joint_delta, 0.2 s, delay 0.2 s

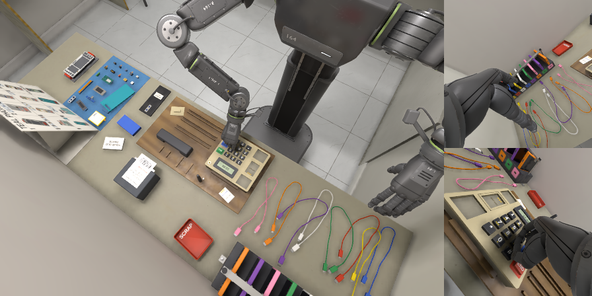R joints 74 35 -122 118 13 -62 100, 413 -75 872, 0 0 -100, 96 28 0, 0, tips 14 33 90, 17 41 91, 6 37 54, -8 36 49, -18 35 44. L joints 128 89 -108 131 79 -78 43, 425 332 1207, 0 0 -100, -100 0 0, 81, tips 13 10 103, 18 -89 104, 3 -90 105, -11 -90 102, -24 -88 86. Torso joints 830. Base. Camera 711 111 1738, -28 -23 -93, -58 81 -3

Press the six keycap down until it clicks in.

R483481491447487532511500t502504498i500497498m500500500r500500499l500500500 L498495498494500503500500 B500500500
